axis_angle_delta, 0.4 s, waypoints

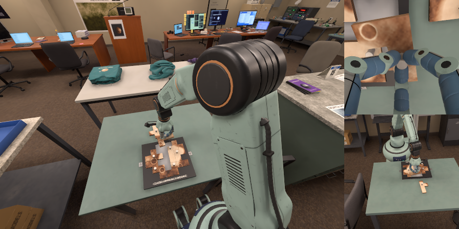R 428 75 88, 0 1 -100, 76 -65 -1, 6, tips 0 -10 146, 9 5 146, -10 6 146. Base. Camera 49 180 663, 65 -26 -71, -37 -93 0

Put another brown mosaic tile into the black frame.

position: -1.8 2.1 -3.6; rotation: 0.02 0.07 -1.00 8.3; gripper: 0.8; thumb: 0.0 1.7 -1.0; index: -2.1 -1.2 -1.6; middle: 2.2 -1.3 -1.6
base: 0.0 0.0 0.0
